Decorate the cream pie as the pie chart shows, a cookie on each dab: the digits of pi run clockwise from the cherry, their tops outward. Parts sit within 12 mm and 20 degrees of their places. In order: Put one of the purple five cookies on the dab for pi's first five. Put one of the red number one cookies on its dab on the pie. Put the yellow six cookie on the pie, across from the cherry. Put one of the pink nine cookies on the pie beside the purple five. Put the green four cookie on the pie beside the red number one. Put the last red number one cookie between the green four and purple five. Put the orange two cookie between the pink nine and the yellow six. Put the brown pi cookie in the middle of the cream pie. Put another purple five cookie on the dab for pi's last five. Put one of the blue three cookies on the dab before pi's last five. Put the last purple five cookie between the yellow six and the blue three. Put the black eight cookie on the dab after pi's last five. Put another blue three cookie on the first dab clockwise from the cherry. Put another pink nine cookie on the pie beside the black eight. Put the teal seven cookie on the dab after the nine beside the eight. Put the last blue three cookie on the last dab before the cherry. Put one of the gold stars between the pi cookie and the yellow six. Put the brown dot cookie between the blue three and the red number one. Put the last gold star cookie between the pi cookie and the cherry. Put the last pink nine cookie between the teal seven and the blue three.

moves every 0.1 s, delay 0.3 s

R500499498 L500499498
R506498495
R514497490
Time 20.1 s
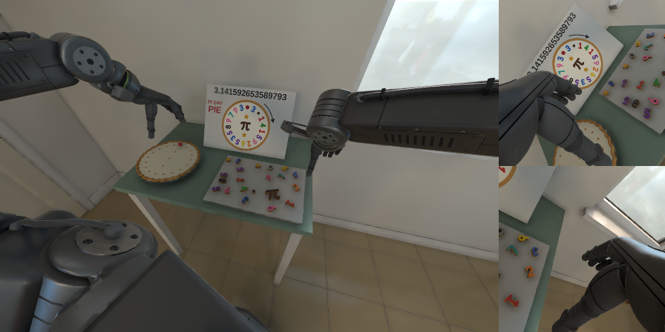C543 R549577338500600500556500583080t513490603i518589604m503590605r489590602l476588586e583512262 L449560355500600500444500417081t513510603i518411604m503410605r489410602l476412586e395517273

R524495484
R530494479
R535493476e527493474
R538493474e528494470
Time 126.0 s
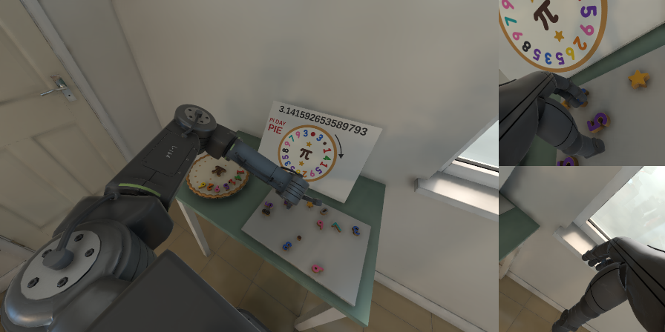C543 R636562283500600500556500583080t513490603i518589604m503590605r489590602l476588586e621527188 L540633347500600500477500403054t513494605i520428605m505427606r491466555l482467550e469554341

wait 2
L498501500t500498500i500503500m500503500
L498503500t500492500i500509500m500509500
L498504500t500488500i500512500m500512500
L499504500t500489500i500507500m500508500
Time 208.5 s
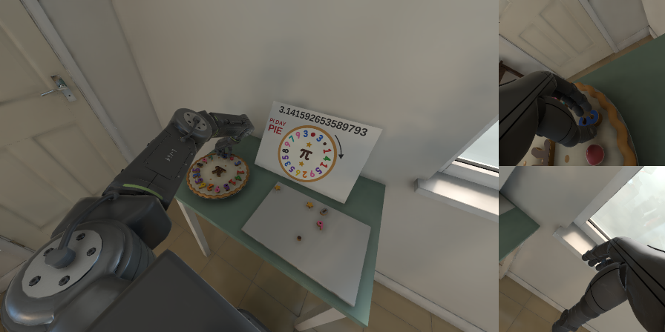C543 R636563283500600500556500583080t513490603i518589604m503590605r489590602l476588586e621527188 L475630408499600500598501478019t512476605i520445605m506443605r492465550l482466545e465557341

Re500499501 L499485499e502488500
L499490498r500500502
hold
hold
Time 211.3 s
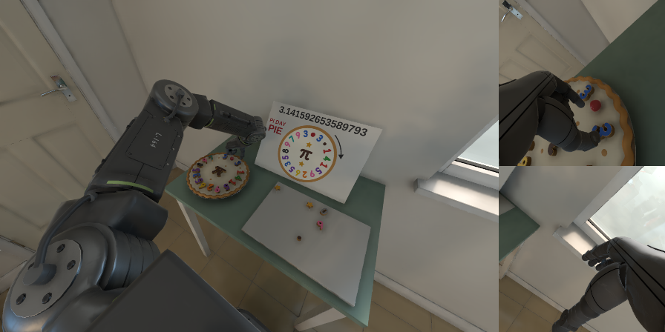C543 R636563283500600500556500583080t513490603i518589604m503590605r489590602l476588586e621527188 L491623397499600501581501442020t512482604i513435606m505463563r492467556l482467550e460540340

L545499466500532499500t501496499i501507499m500500499r500500499
L546500466500532499500t500497500i500503500m499500500r500501500e506505501
L546502466499532500500t500495499i500505499r500500499e509506501
L544508467499531500500t500501500i499498500m500500501r500500501e511512502
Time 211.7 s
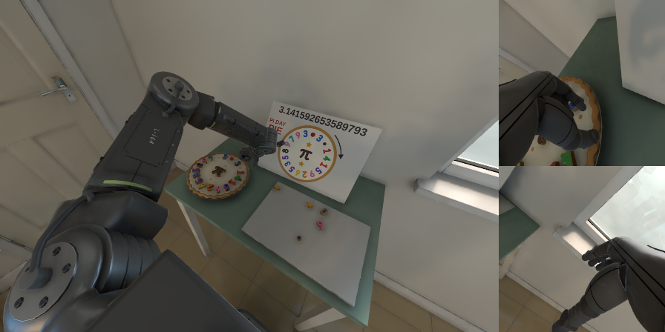C543 R636563283500600500556500583080t513490603i518589604m503590605r489590602l476588586e621527188 L509623384499600501549501413018t512482604i513440606m505463562r492466556l482467550e462537340

L540516469499531500500t500500501e509521503
L534522474500529499500t500501501e506527503
L523525482500524499500e499532503
L512522490500517499500e496528502
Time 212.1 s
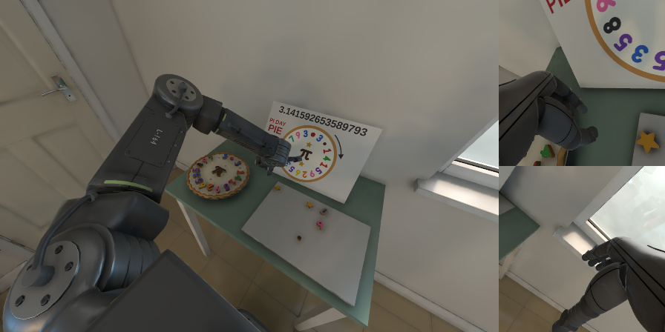C543 R636563283500600500556500583080t513490603i518589604m503590605r489590602l476588586e621527188 L524624374499600501517501402011t513478604i513444605m505464562r492466555l482467550e464539340

L504514496
hold
L499502500
hold
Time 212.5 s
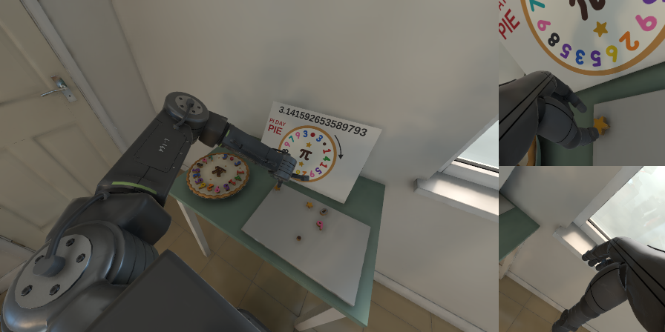C543 R636563283500600500556500583080t513490603i518589604m503590605r489590602l476588586e621527188 L533632366500600501487500401014t513479605i513442605m505463562r492466556l482467550e465549341

hold
hold
hold
hold
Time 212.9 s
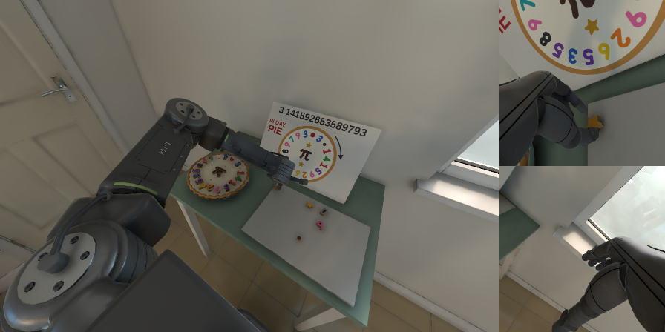C543 R636563283500600500556500583080t513490603i518589604m503590605r489590602l476588586e621527188 L534634366500600500485501401014t513479605i513442605m505463562r492466556l482467550e464551341

L498499500
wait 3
L500505500500501500500
L500510501
L500513501
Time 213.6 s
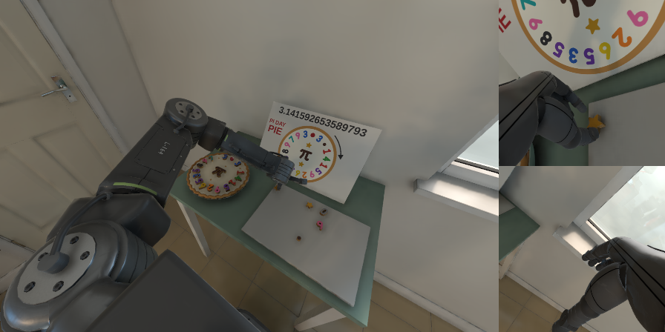C543 R636563283500600500556500583080t513490603i518589604m503590605r489590602l476588586e621527188 L533634367500600500485500401014t513479605i513442605m505463562r492466556l482467550e464551341

L500512501500501500500
L499509500
L499506500
L499503500
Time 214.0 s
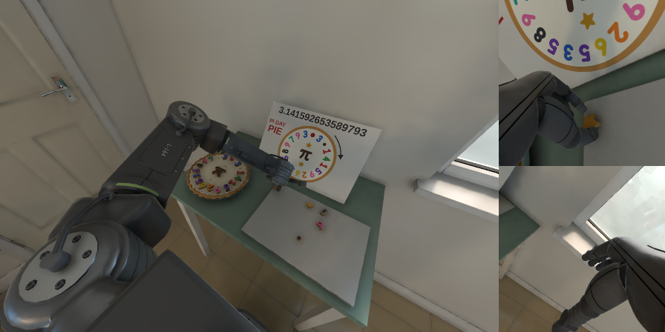C543 R636563283500600500556500583080t513490603i518589604m503590605r489590602l476588586e621527188 L534638367500600500484500401014t513479605i513442605m505463562r492466556l482467550e465553341

hold
hold
hold
Lt500494500i500504500
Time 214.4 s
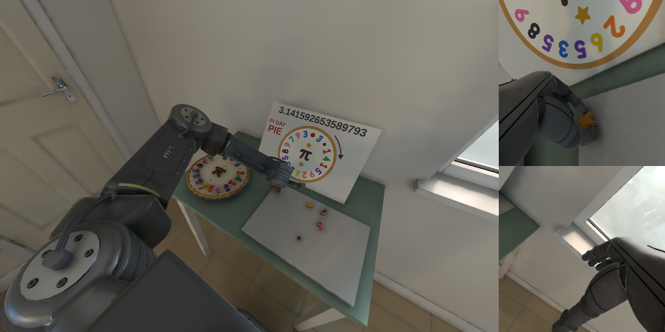C543 R636563283500600500556500583080t513490603i518589604m503590605r489590602l476588586e621527188 L534639367500600500483500401014t513479605i513442605m505463562r492466556l482467550e465554341

hold
Lt500494500i500504500
Lt500495500i500504500
Li500504500
Li501505500
Lt500496499i500504499m500500499r500500499
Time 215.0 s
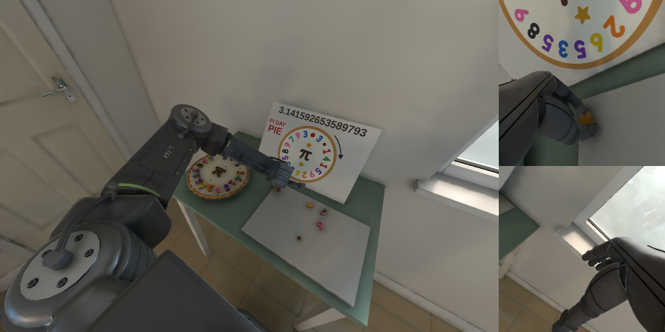C543 R636563283500600500556500583080t513490603i518589604m503590605r489590602l476588586e621527188 L534640367500600500483500401007t513474605i513445605m505463562r492466556l482467550e465554341

Lt501494498i501504498m500500497r500500497l500500498
L498495499t501491497i501506498
L497487499m500500497l500500498
L490476500500503500500t500493498m500500497r500500498l500500498
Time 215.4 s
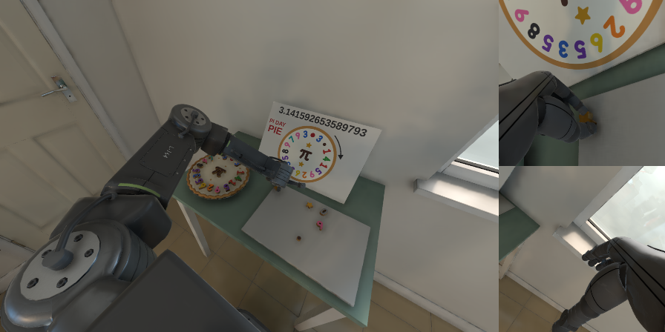C543 R636563283500600500556500583080t513490603i518589604m503590605r489590602l476588586e621527188 L534639367500600500483500401004t513472605i513448606m505463562r492466556l482467550e465554341

L480466501500508500500i501507498r500500498e465487499
L465463503500514500500e444484495
L448467504500518500500m500500498r500499498l500499499
L436477505500520500500e419497480
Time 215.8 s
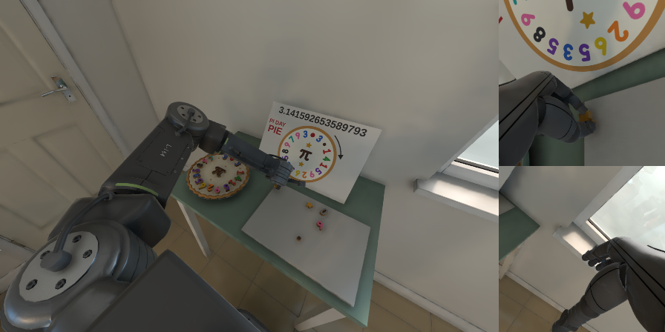C543 R636564283500600500556500583080t513490603i518589604m503590605r489590602l476588586e621527188 L532634367500600500481500402003t513470604i513447605m505463558r492466552l482467547e460551341

L429487505499520500500e416506471
L426495506499520500500e418512463
L425498506500521500500
L425500506500521500500
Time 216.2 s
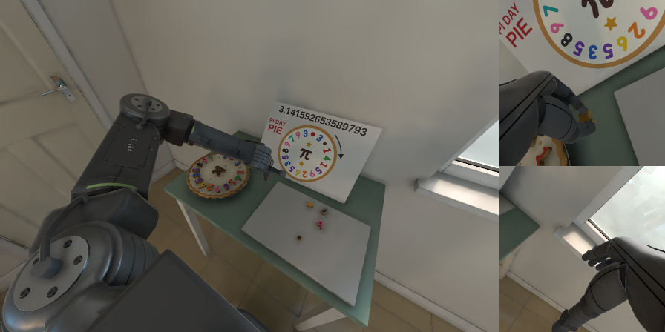C543 R636563283500600500556500583080t513490603i518589604m503590605r489590602l476588586e621527188 L518624369500600501464501407003t513471604i513447605m505463556r492466550l482466546e441547338

L425500506500521500500
L429501506500520500500
L435502505501518500500
L447504504501516500500
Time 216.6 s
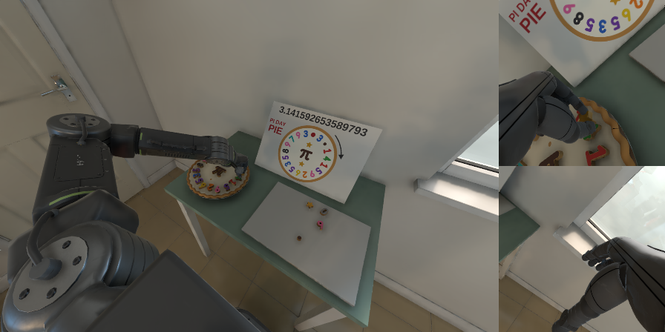C543 R636563283500600500556500583080t513490603i518589604m503590605r489590602l476588586e621527188 L489623371500600500440500420003t512471604i513447605m505463556r492465550l482466546e409553319

L461507502501512500500
L476508501500508501500
L488505500
L496502500500502501500
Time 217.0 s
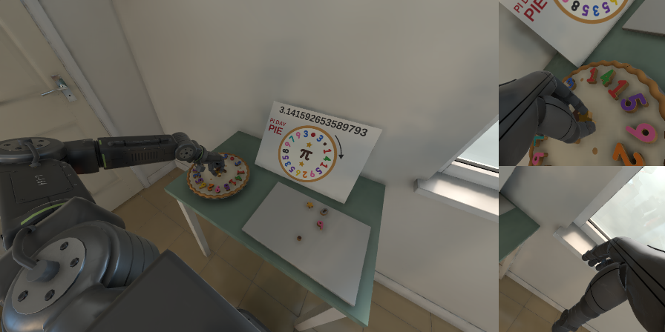C543 R636563283500600500556500583080t513490603i518589604m503590605r489590602l476588586e621527188 L468624373501600500425501434003t512471604i513447605m505463556r492465550l482466546e400556308

L499500499t502494498l500500499
hold
hold
hold
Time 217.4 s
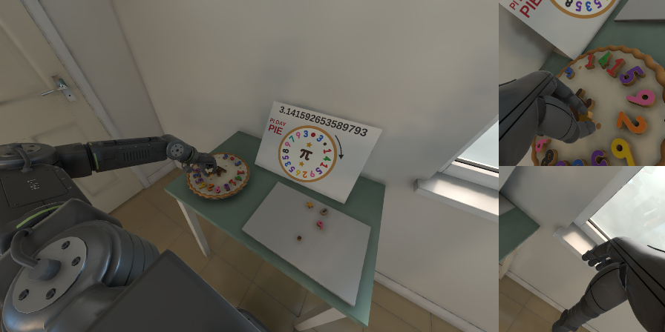C543 R636563283500600500556500583080t513490603i518589604m503590605r489590602l476588586e621527188 L464626373500600500421500438003t512471604i513447605m505463556r492465550l482466546e399556307

hold
L501499499
L501499498
hold
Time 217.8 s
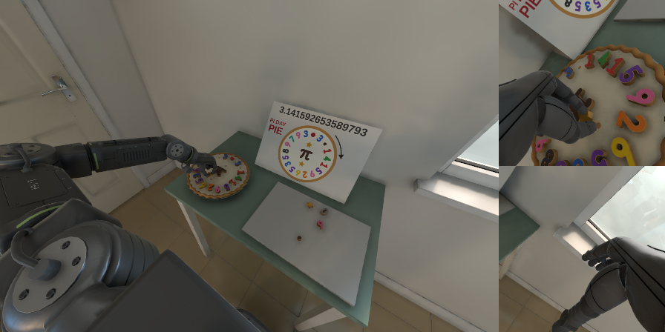C543 R636563283500600500556500583080t513490603i518589604m503590605r489590602l476588586e621527188 L464626373500600500421500438003t514471604i513448605m505463556r492465550l482466545e399556307

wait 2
L500505499
L500510498500501500500
L500512498
L500511499500501500500
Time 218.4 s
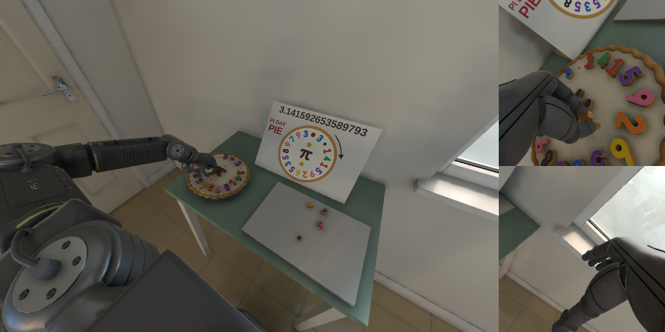C543 R636563283500600500556500583080t513490603i518589604m503590605r489590602l476588586e621527188 L464626373500600500421500438003t514471604i513448605m505463556r492465550l482466545e399556307

L500509499t500493499
L500506499
hold
hold
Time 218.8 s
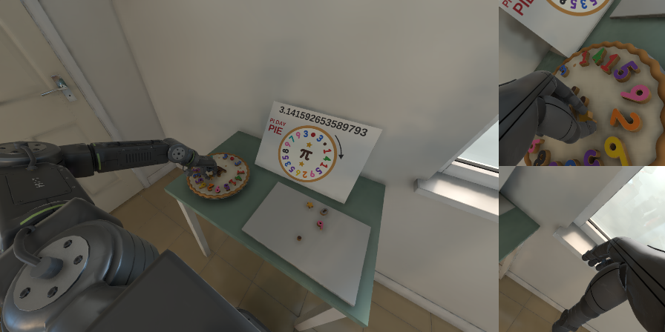C543 R636563283500600500556500583080t513490603i518589604m503590605r489590602l476588586e621527188 L464630373500600500421500439003t514471604i513448605m505463556r492465550l482466545e400556308

hold
Lt500495499i500505499
Lt500498500i500502500
L500498499t500501500i500499500
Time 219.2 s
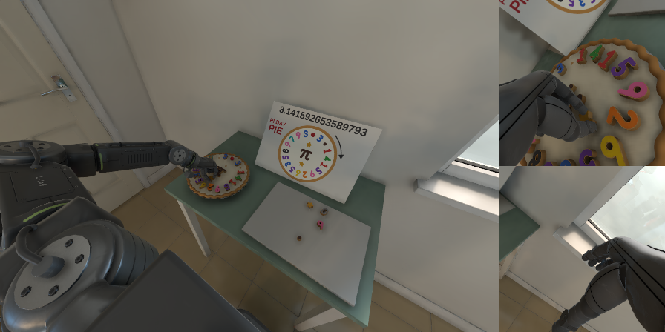C543 R636563283500600500556500583080t513490603i518589604m503590605r489590602l476588586e621527188 L464631373500600500420500439003t513471605i513448605m505463556r492465550l482466545e401556309

L500497499t500501500i500499500
Lt500502500i500498500
L500497499t500503500i500498500
L500494499t500507500i500495500m500500501r500500501l500500501
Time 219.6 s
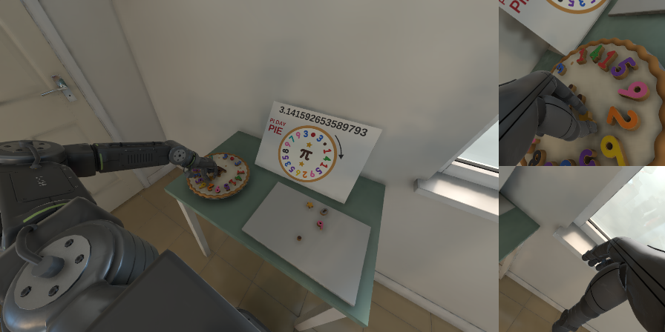C543 R636563283500600500556500583080t513490603i518589604m503590605r489590602l476588586e621527188 L464631373500600500420500439004t513472605i513447606m505463556r492465550l482466545e401556309

L499490499t500506499i500496499m500501503r500501502
L499485499i500499500r500501503l500500502
L501482497t500501499m500500505r500501503l500500502
L512484490
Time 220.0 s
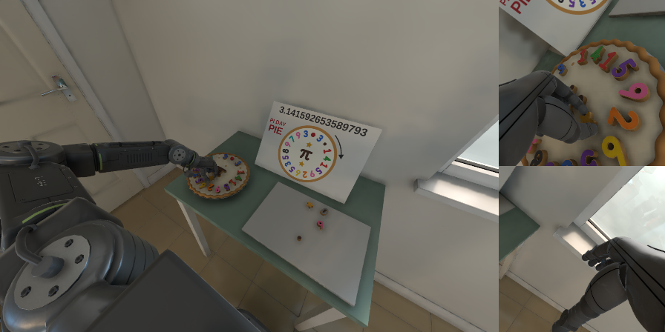C543 R636563283500600500556500583080t513490603i518589604m503590605r489590602l476588586e621527188 L464630373500600500420500439011t513476605i513443606m505463556r492466550l482466545e400556308

L525487481r500500503l501501503
L541492470
L552494461m500500501
L560497456
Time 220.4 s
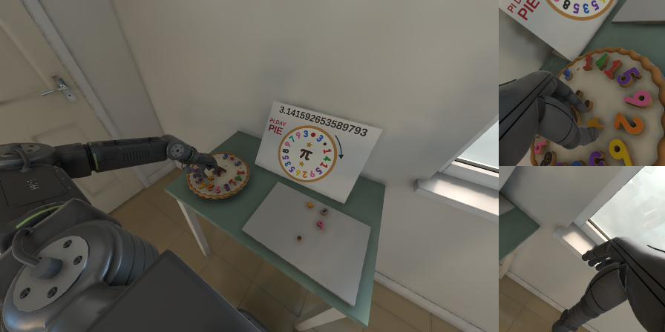C543 R636563283500600500556500583080t513490603i518589604m503590605r489590602l476588586e621527188 L465625372500600500420500439013t513479604i513442606m505464561r492467553l481466547e399556307

L563498453
L564499453
L564499452
L563499453e547495543
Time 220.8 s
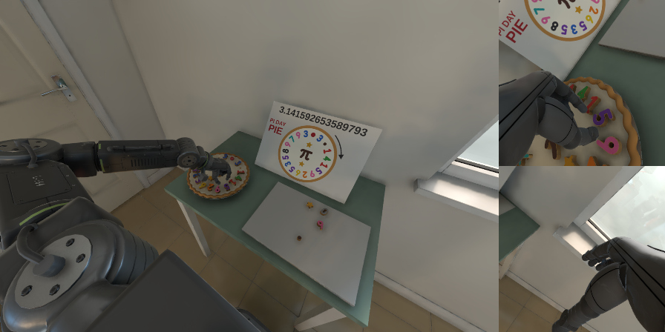C543 R636563283500600500556500583080t513490603i518589604m503590605r489590602l476588586e621527188 L481623360499600500420500439013t513478604i513443606m505464562r492467556l482467550e402555310

L563499452
L563499453500500499500
L564500452
L564500452e581507532
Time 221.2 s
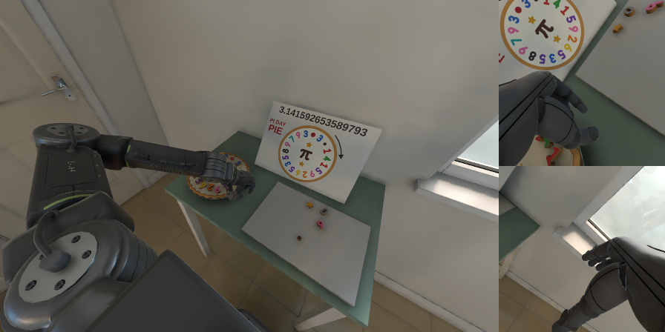C543 R636563283500600500556500583080t513490603i518589604m503590605r489590602l476588586e621527188 L506623342499600500420500440013t513478604i513443606m505464562r492467556l482467550e419553327

L562503453e584510524
L556512457e580517514
L548520463e569522506
L533525473e550522500
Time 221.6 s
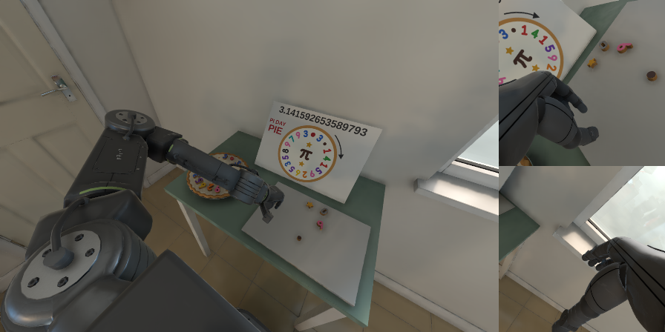C543 R636563283500600500556500583080t513490603i518589604m503590605r489590602l476588586e621527188 L525623328499600500420500440013t513478604i513443606m505464562r492467556l482467550e438555337

L519524484500501499500
L507517493
hold
L499502499
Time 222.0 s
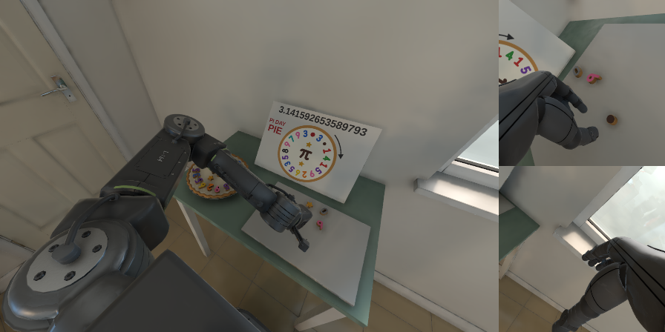C543 R636563283500600500556500583080t513490603i518589604m503590605r489590602l476588586e621527188 L544630315499600500420500440013t513478604i513443606m505464562r492467556l482467550e465563340

L499500499
hold
hold
hold
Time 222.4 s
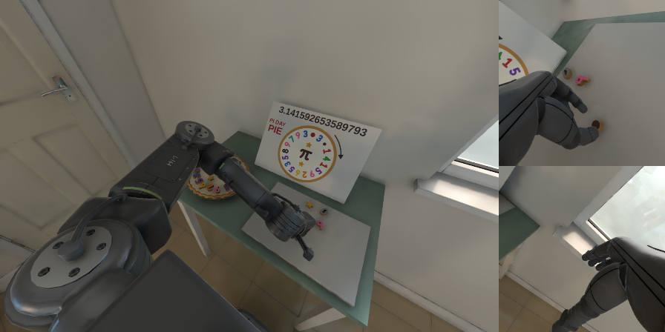C543 R636563283500600500556500583080t513490603i518589604m503590605r489590602l476588586e621527188 L545633314500600500420500440013t513478604i513443606m505464562r492467556l482467550e467564340

hold
L498500501
hold
hold
L498499500
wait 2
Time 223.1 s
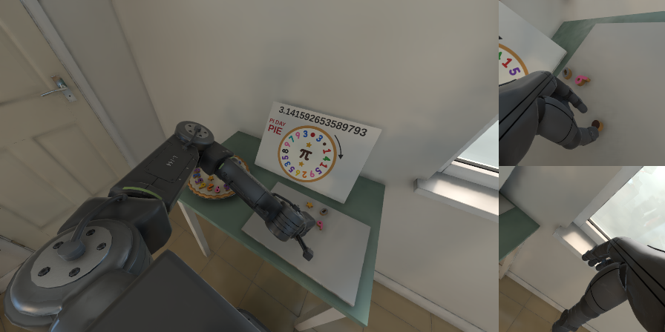C543 R636563283500600500556500583080t513490603i518589604m503590605r489590602l476588586e621527188 L545634314500600500420500440013t513478604i513443606m505464562r492467556l482467550e466564340

hold
L499505499
L498511499
L498513499
L498512500
L499509500
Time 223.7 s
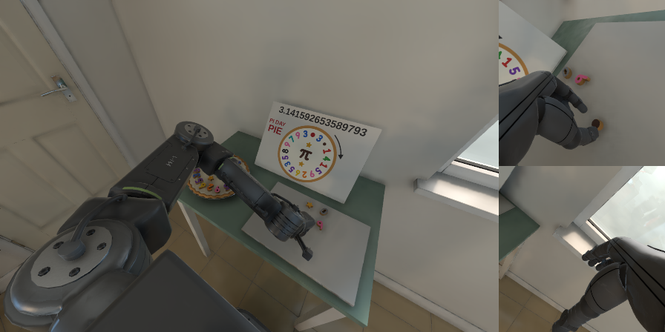C543 R636563283500600500556500583080t513490603i518589604m503590605r489590602l476588586e621527188 L545634314500600500420500440013t513478604i513443606m505464562r492467556l482467550e466565340

L499507500
hold
hold
hold
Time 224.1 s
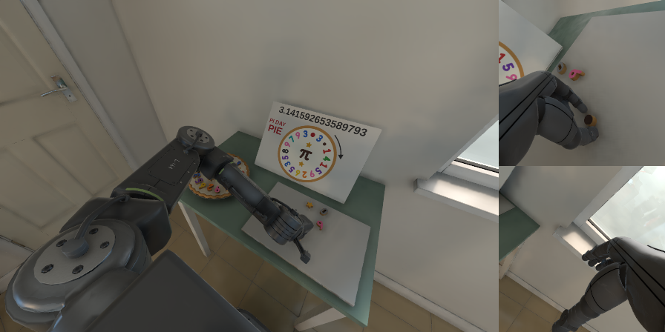C543 R636563283500600500556500583080t513490603i518589604m503590605r489590602l476588586e621527188 L545638314500600500420500440013t513478604i513443606m505464562r492467556l482467550e466568339

hold
Lt500496500i500506500
hold
Lt500496500i500506500
Lt499496500i500505500
hold
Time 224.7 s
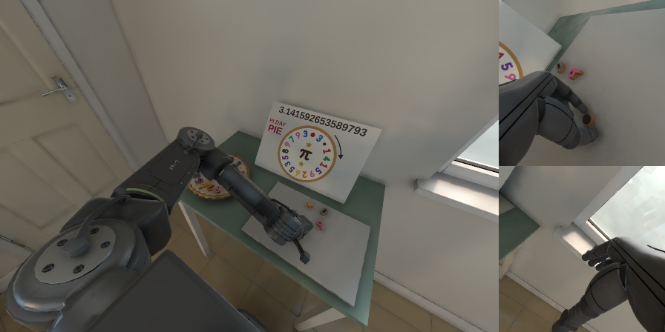C543 R636563283500600500556500583080t513490603i518589604m503590605r489590602l476588586e621527188 L545639314500600500420500440010t513477604i513445606m505464562r492467556l482467550e466568339

Lt499496500
Lt501497499i501505498r500500499
Lt501495498i501508497m500500498r500500498l500500498
L498495501m500500497r500500497
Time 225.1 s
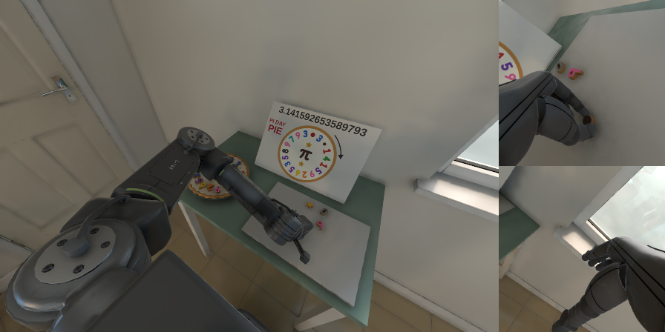C543 R636563283500600500556500583080t513490603i518589604m503590605r489590602l476588586e621527188 L545639314500600500420500440005t512474605i513450606m505464562r492467556l482467550e466568339

L497487503t501493498
L491479512i501506499m500500497r500500497l500500498e485482504
L482476525500502500500m500500497e469475504
L471479541500503500500e454472501
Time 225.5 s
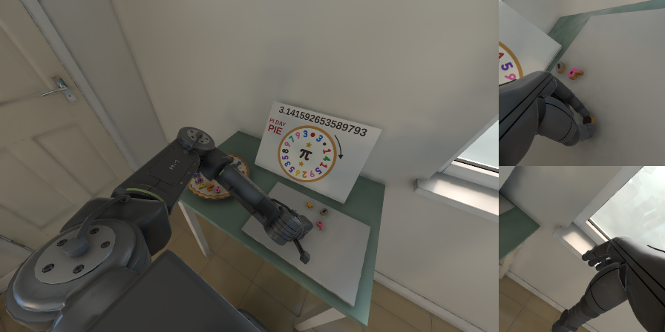C543 R636563283500600500556500583080t513490603i518589604m503590605r489590602l476588586e621527188 L544638314500600500420500440003t512474604i513452605m505463560r492467554l482467548e465567339

L463485553500504500500e443475496
L458488560500504500500i501507498m500500499r500499499l500499499e441477491
L457487563500504500500e442479487
Re500499501 L457485563500504500500e449479485
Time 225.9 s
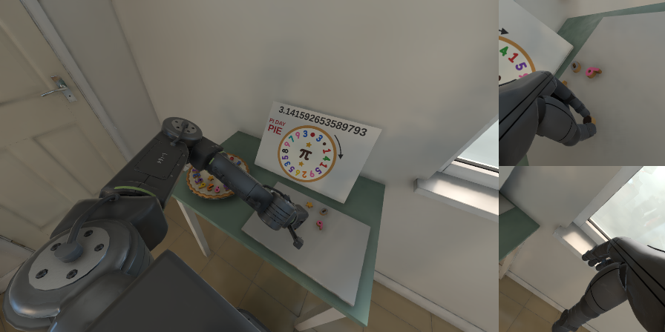C543 R636563283500600500556500583080t513490603i518589604m503590605r489590602l476588586e621527188 L538631324500600500418500442003t512473604i513452606m506463557r492467551l482467546e451558340

L457484563501504500500e457480483
L457485563501504500500e464488484
L457488564501504500500e470494485
L456492564500504500500e478500488
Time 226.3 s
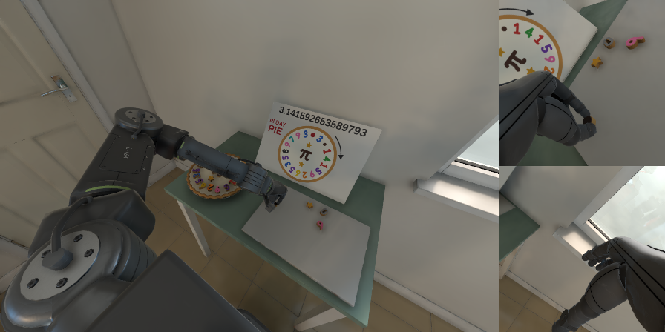C543 R636563283500600500556500583080t513490603i518589604m503590605r489590602l476588586e621527188 L525628343500600500416500446003t512473604i513452606m506463557r492466551l482466546e437553336

L456496564500504500500t502494499r499499499e485505492
L458499562500504500500e494507496
L461501557501504500500e500507501
L468503547501504500500
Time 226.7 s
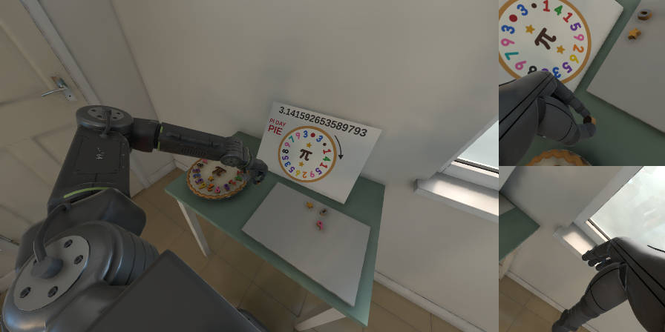C543 R636563283500600500556500583080t513490603i518589604m503590605r489590602l476588586e621527188 L511624365500600500413500450003t512473604i513452606m506463557r492466550l482466546e425550331

L476507534501503500500
L485508520i500505498
L493506509501501500500t501495499
Lr500500501
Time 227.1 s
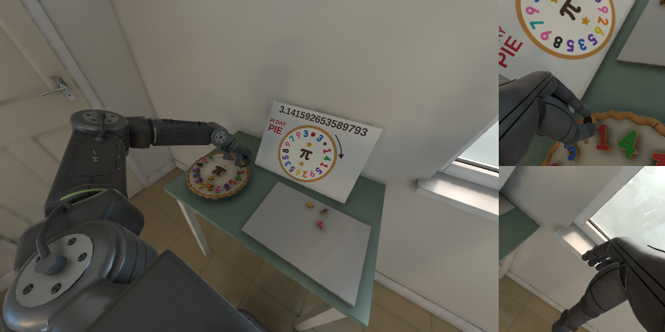C543 R636563283500600500556500583080t513490603i518589604m503590605r489590602l476588586e621527188 L496624387500600500411500454003t513474605i513452606m506463557r491465550l482466545e425553331

Lt502493498i501506498
L500499499
hold
Lt501494498r500500499
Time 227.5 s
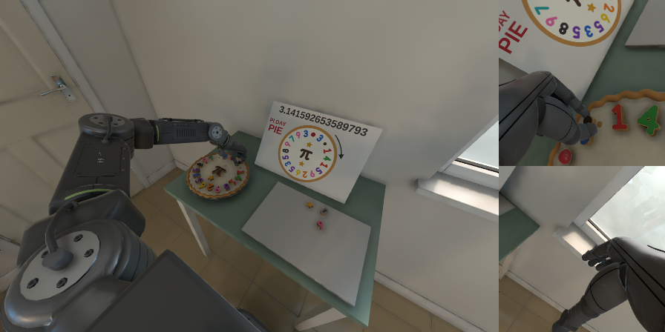C543 R636563283500600500556500583080t513490603i518589604m503590605r489590602l476588586e621527188 L493626391500600500411500455004t513474605i513452606m506463557r491465550l482466545e425554331

L501504499
L502509500500501500500
L502512500
L501511500
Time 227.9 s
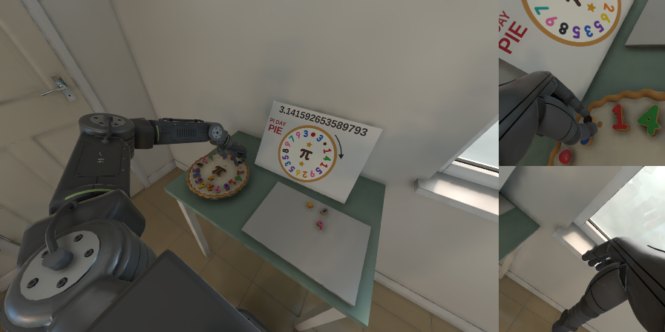C543 R636563283500600500556500583080t513490603i518589604m503590605r489590602l476588586e621527188 L493626391500600500411500455003t514473604i513452606m506463557r491465550l482466546e425554331

L500508499
L500506499
hold
hold
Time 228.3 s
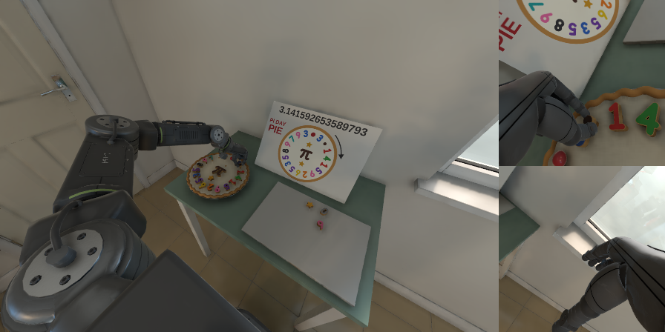C543 R636563283500600500556500583080t513490603i518589604m503590605r489590602l476588586e621527188 L494629391500600500410500456003t514474604i513452606m506463557r491465550l482466545e427556332

hold
Lt500493499
hold
L500499498
hold
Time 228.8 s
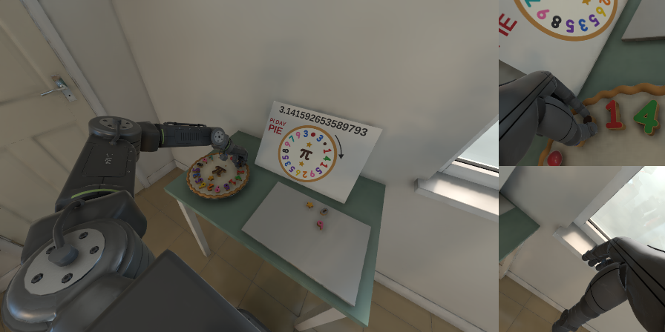C543 R636563283500600500556500583080t513490603i518589604m503590605r489590602l476588586e621527188 L494631391500600500410500456003t514474604i513452606m506463557r491465550l482466545e427556332

hold
hold
L500498499t500497499i500503499
Lt500500499i500501500
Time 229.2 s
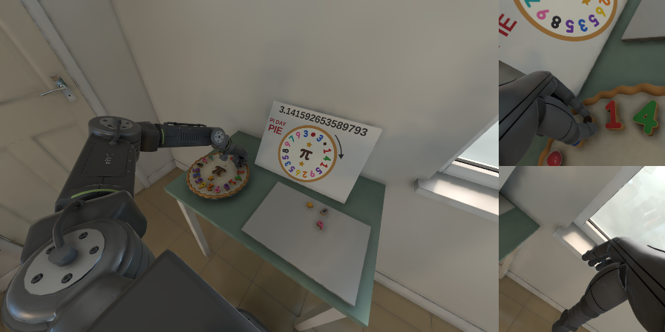C543 R636563283500600500556500583080t513490603i518589604m503590605r489590602l476588586e621527188 L494631391500600500410500456003t513473605i513452606m506463557r491465550l482466545e427556332

L500497499t500501500i500499500
Lt500502500i500498500
L500497499t500502500i500498499
L500497499t500503500i499497500
L500494499i499494500m500500502r500500502l500500501
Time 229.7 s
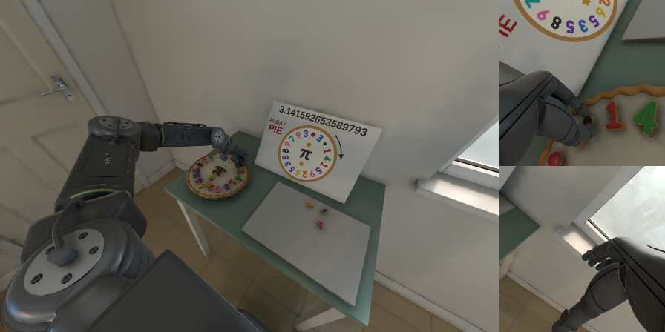C543 R636563283500600500556500583080t513490603i518589604m503590605r489590602l476588586e621527188 L494631391500600500410500456005t513475605i513451606m506463557r491465550l482466545e427556332

L499490499t500501500i499495500r500500503l500500502
L499485499t500499500i500497500
L501483497m500500502
L511484491500503500500r500500502l500500501
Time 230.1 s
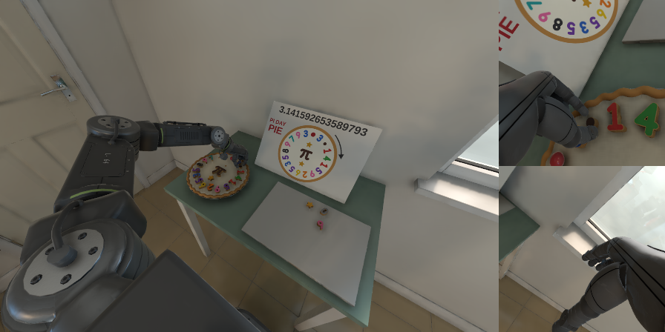C543 R636563283500600500556500583080t513490603i518589604m503590605r489590602l476588586e621527188 L494629391500600500410500456010t513478605i513446606m506463557r491465551l482466546e427556332

L524487483500507500500m500500502l500500501
L539491474500512500500m500500502l500500501e515492509
L551494466500514500500r500500501
L558496461500516500500m500500502l501500501
